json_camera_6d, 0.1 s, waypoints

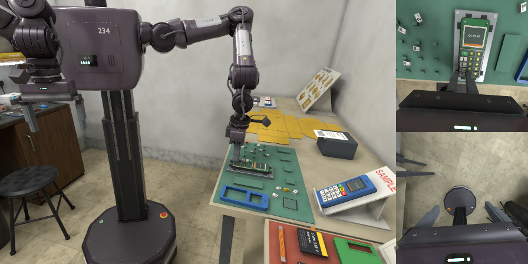R -374 -16 566, -2 92 40, -99 4 -15, 110. L 141 89 775, -2 92 40, -29 38 -88, 17. Base. Camera 1276, 2 -92 -40
{"right": {"position": [-0.374, -0.016, 0.566], "rotation": [0.158, 0.398, -0.904, -0.987, 0.043, -0.153], "gripper": 0.110}, "left": {"position": [0.141, 0.089, 0.775], "rotation": [0.956, 0.137, -0.261, -0.294, 0.377, -0.879], "gripper": 0.017}, "base": [0.000, 0.000, 0.000]}

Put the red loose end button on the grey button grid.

{"right": {"position": [-0.374, -0.016, 0.566], "rotation": [0.158, 0.397, -0.904, -0.987, 0.044, -0.153], "gripper": 0.110}, "left": {"position": [0.142, 0.086, 0.774], "rotation": [0.956, 0.137, -0.261, -0.294, 0.376, -0.879], "gripper": 0.017}, "base": [0.000, 0.000, 0.000]}
